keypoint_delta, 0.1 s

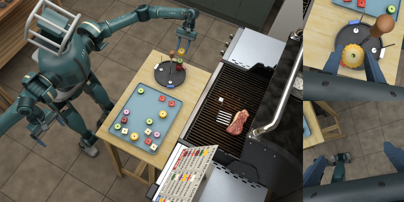R -446 1168 484, 24 96 -17, -56 -1 -83, 110. L 169 1261 1040, -23 82 -52, -91 0 41, 41. Base. Camera 1453, 0 87 49, 100 0 0

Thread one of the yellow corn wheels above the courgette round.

R500500500 L497506495505500496495500501 B500500500
